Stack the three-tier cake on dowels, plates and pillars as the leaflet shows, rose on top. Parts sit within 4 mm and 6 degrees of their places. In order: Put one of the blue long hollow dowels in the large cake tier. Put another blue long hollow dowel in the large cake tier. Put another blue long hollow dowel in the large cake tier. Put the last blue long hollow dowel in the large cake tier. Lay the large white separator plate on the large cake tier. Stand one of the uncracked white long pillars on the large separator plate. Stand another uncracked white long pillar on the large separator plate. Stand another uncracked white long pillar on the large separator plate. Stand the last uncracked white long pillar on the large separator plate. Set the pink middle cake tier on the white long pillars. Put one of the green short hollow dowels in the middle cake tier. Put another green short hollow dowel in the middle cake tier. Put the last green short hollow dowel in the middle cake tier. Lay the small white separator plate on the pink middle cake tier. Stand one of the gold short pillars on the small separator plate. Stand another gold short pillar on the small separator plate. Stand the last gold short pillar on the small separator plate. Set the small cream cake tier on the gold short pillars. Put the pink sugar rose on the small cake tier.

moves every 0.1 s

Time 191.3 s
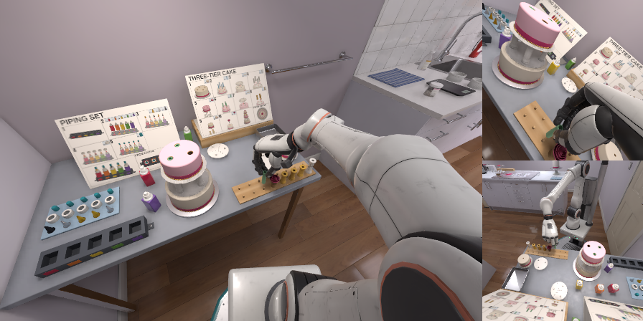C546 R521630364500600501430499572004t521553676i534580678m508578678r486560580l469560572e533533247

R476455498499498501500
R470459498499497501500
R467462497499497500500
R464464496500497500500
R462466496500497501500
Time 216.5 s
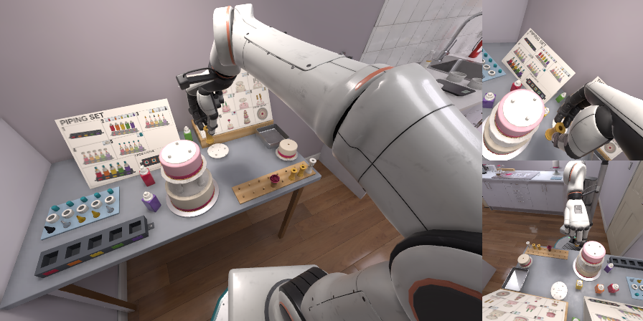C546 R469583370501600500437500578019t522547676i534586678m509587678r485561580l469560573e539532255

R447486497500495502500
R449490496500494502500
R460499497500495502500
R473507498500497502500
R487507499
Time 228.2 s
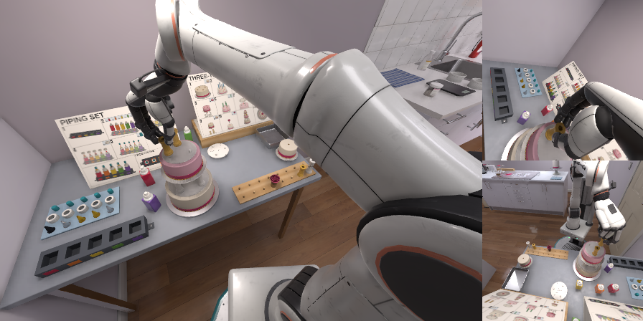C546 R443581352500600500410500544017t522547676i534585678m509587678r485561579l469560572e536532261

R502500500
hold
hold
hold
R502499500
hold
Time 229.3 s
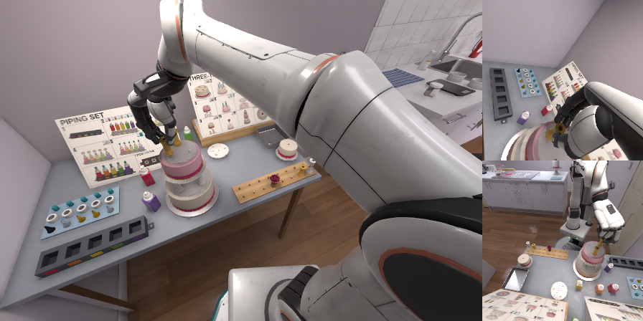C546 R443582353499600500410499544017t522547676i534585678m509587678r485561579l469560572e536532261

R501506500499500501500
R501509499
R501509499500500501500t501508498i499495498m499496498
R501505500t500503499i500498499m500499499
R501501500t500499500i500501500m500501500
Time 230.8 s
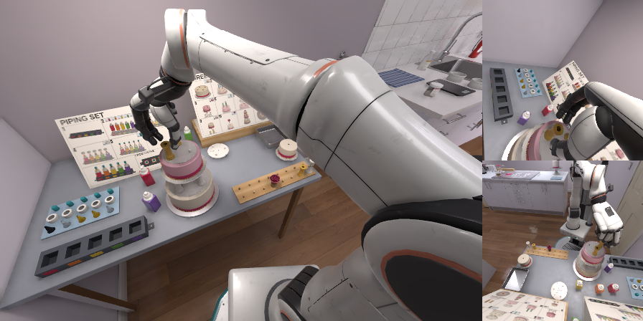C546 R443583353498600500410499544044t521534676i534600678m509599677r486557592l469557581e536532260

R519477504r500500503l501500502
R536484509500501500500
R547497512500502500500r500500501l501499502
R549511512
R549520512499502499500
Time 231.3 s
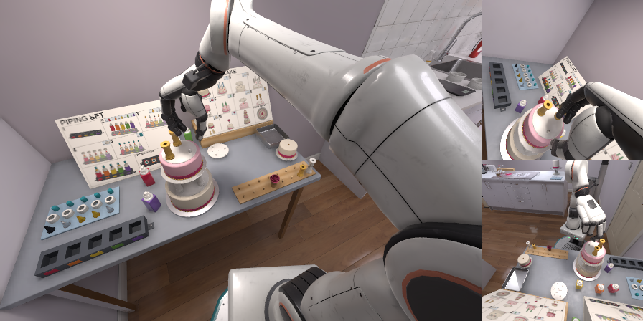C546 R463581358497600500411498546044t521534676i534600678m509599677r486557594l470556584e539532255

R548523512
R547524512500502499500
R547524512500502498500
R547524511500502498500
R548524511500502499500
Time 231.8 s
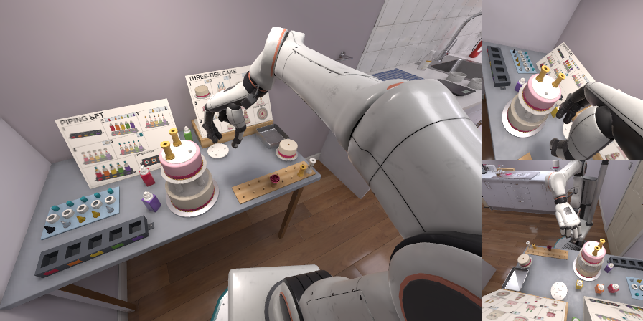C546 R489594364498600500413498549044t521534676i534600678m509599677r486557594l470556584e537532251

R548524512500502499500
R547524512500502498500
R547524512499502498500
R546523512499502498500
R547524512500502498500
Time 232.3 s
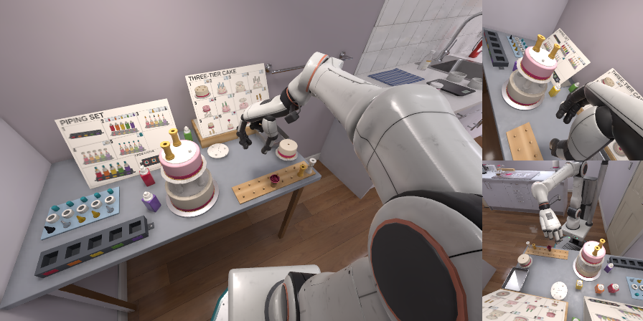C546 R514606371498600500415498552044t521534676i534600678m509599677r486557594l470556584e535532256

R547524512500502499500
R547524511500502499500
R547524512500502498500
R546523512500502498500
R547524512
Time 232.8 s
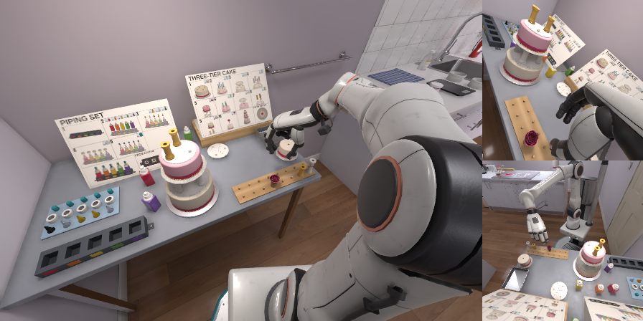C546 R539619378498600500417499555044t521534676i534600678m509599677r486557594l470556584e538532267

R547524511500502499500
R546524511
R545525511500502498500
R543527511500502498500
R533526508
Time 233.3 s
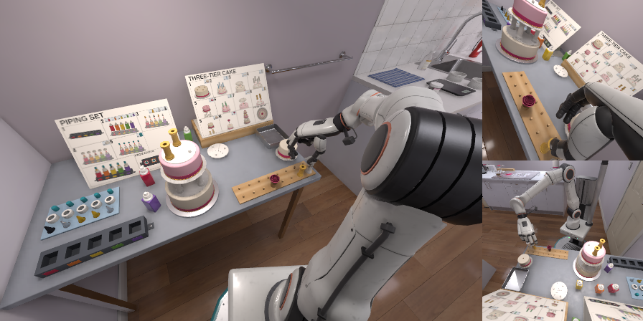C546 R563633384499600500419499558044t521534676i534600678m509599677r486557594l470556584e547535282

R522524505501501499500
R510516502
hold
hold
hold
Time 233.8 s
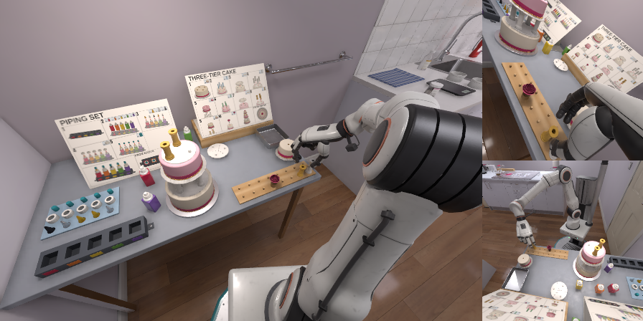C546 R567639385499600500419499558044t521534676i534600678m509599677r486557594l470556584e550537287

hold
hold
hold
R498499499
hold
hold
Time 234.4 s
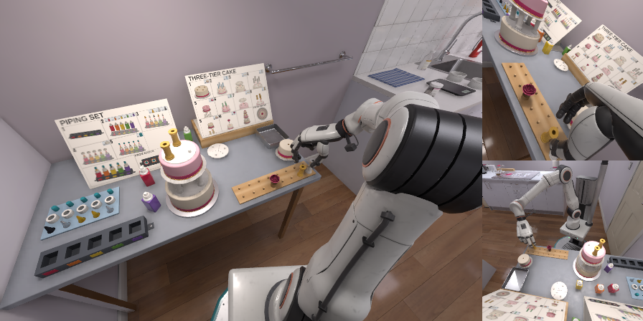C546 R567639385500600500419499558044t521534676i534600678m509599677r486557594l470556584e550537286

hold
R501506499t500503501i500495500m500497501
R501513499500501499500t500504501m500496501
R501517499t500501500i499499500m500499500
R500516499t500507499i499497500m500497499r500500498l500500499
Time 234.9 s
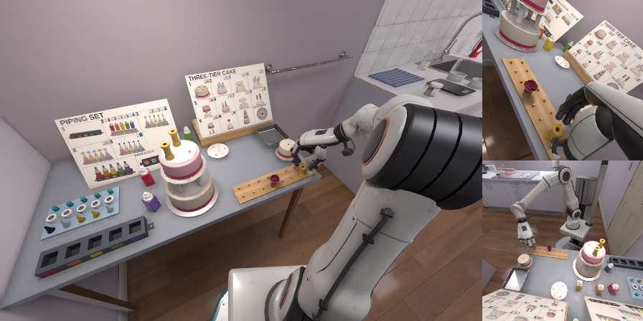C546 R567644384500600500419500559039t521536677i534596678m509597678r486557594l470556584e550537288

R500512499t500505500i500495500m500495500r500500499l500500501
R499505499t500511500i500488500m500489500r500501500
R500501499t500510500i500489500m500489500r500500501
Rt500503499i500498499m500499499l501500500
Rt501507498i500498499m500498499r500500497l501500497
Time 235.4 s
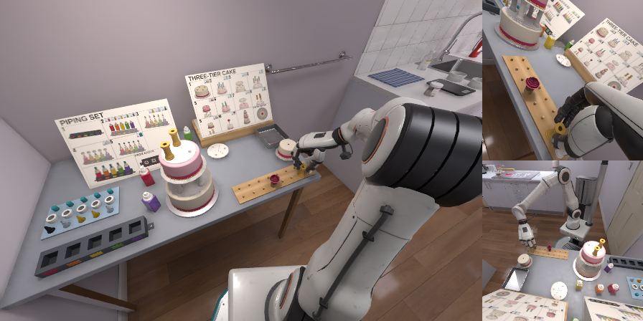C546 R567647384500600500419500559020t521545677i534586678m509588678r486557594l470556585e551538289

Rt501511496i499496498m500496497r500500496
R500499500t501511497r500500496l501501496
Ri499494499m499494498r500500496l501501496
Ri499494498r500500496
Rr500501496l501501497
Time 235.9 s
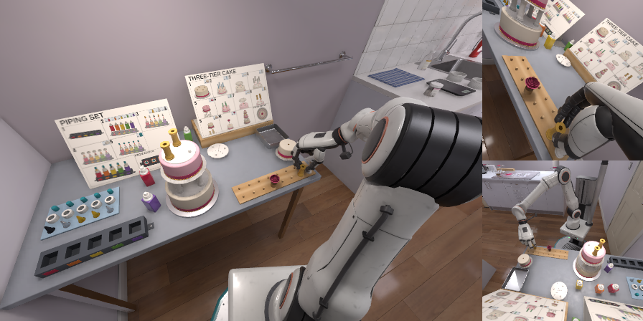C546 R567647385500600500419500559018t522548676i534586678m509588677r486557588l470557579e551538289

Ri499495498r500501496l500501497
Rr500501496l500501497
hold
R500498499r500501496l500501497
R500495499
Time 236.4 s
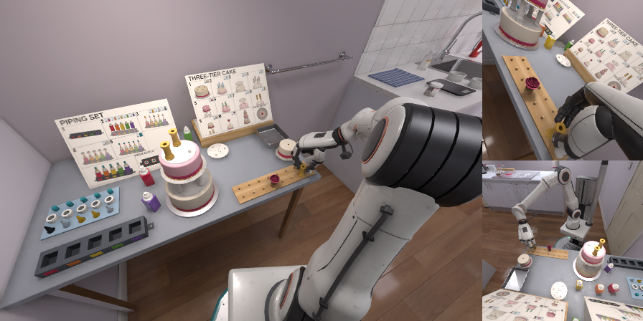C546 R567647384500600500419500559018t522547676i534586678m508588677r486558582l469558574e551538289

R499486499
R495476498t500510497r499502498l500501498
R481469495
R468467492500501500500
R459469489500502500500
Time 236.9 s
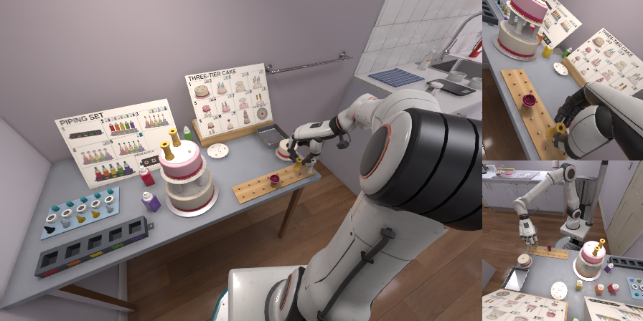C546 R560634383501600501420500560018t521548676i534586677m508588677r486560580l469560572e545535281

R456471489500502500500
R456472489499502501500
R456472489499502501500
R456473489500502501500
R456473489500502501500
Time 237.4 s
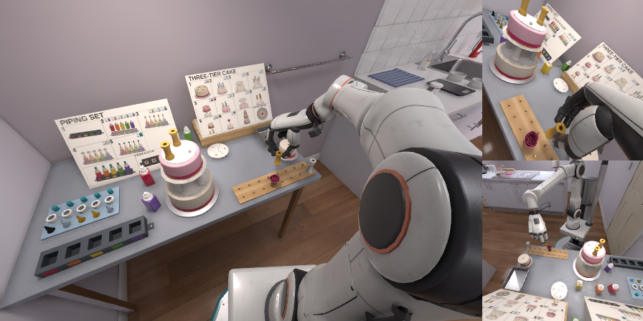C546 R533618377501600500423501563018t521548676i534586677m508588677r486560580l469560572e536532264

R457472489500502501500
R456472489500502501500
R456473489
R456473489500501501500
R457473489500502501500
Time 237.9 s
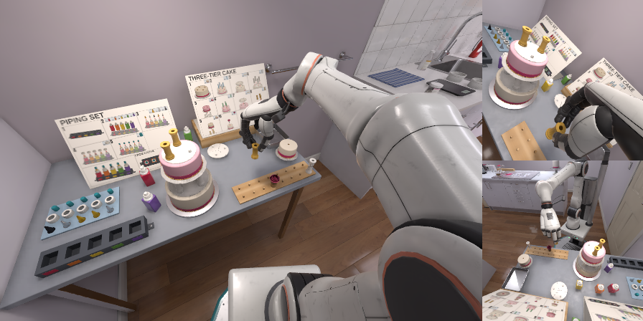C546 R509603371501600500425501566018t521548676i534586677m508588677r486560580l469560572e535532251

R457472489500502501500
R457472490500502501500
R457472490500502501500
R456472489500502502500
R457473489
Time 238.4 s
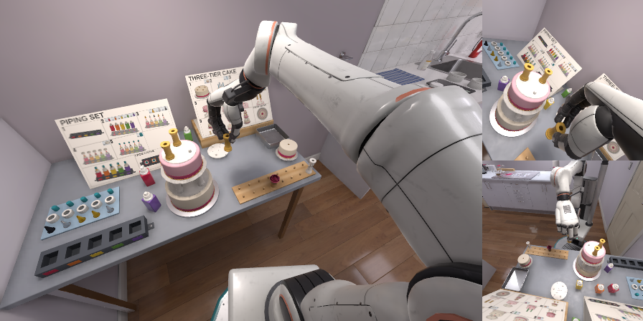C546 R485588365501600500428501569018t521548676i534586677m508588677r486560580l469560572e539533247

R456473489501501501500
R455475489501502501500
R454479489500502501500
R456485489500502501500
R467499492
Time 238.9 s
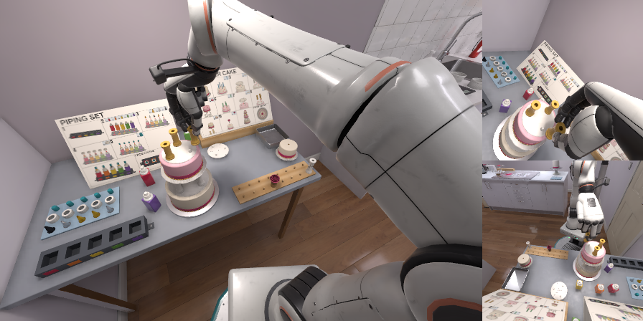C546 R463578360502600500430501572018t521548676i534586677m508588677r486560580l469560572e541532253

R481511495
R493512498
hold
hold
R502499499500501501500
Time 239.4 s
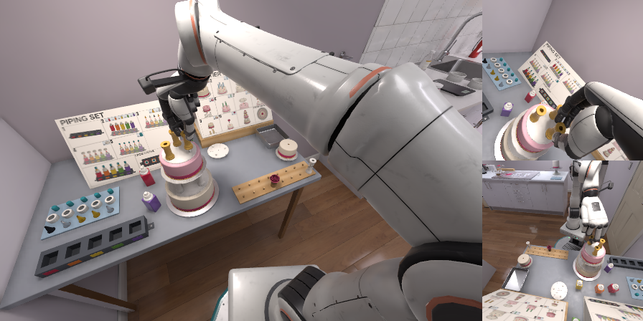C546 R457581359501600500430500572018t521548676i534586677m508588677r486560580l469560572e541532254

hold
hold
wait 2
R502500500
R503500501
hold
